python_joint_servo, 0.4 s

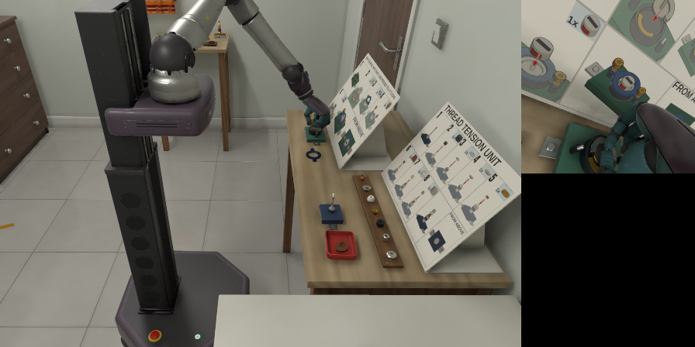R joints -68 70 -35 89 -5 17 78, 505 304 855, -6 -5 -100, 96 -28 -5, 0, tips 18 37 106, 19 53 108, 6 45 64, -10 42 57, -22 41 53. Torso joints 806. Base. Camera 306 -1030 1563, -1 82 -57, 100 1 1
arm.servo_j([-1.194, 1.230, -0.602, 1.552, -0.094, 0.294, 1.356])
arm.gripper.move(0.000)
arm.move_thumb(0.018, 0.037, 0.106)
arm.move_index(0.019, 0.053, 0.108)
arm.move_middle(0.006, 0.045, 0.064)
arm.move_ring(-0.010, 0.042, 0.057)
arm.move_little(-0.022, 0.041, 0.053)
torso.move(0.806)
base.move(0.000, 0.000, 0.000)

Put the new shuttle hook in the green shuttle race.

arm.servo_j([-1.357, 1.343, -0.746, 1.601, -0.047, 0.203, 1.508])
arm.move_thumb(0.018, 0.039, 0.105)
arm.move_index(0.019, 0.052, 0.107)
arm.move_middle(0.007, 0.045, 0.064)
arm.move_ring(-0.010, 0.041, 0.058)
arm.move_little(-0.021, 0.041, 0.053)
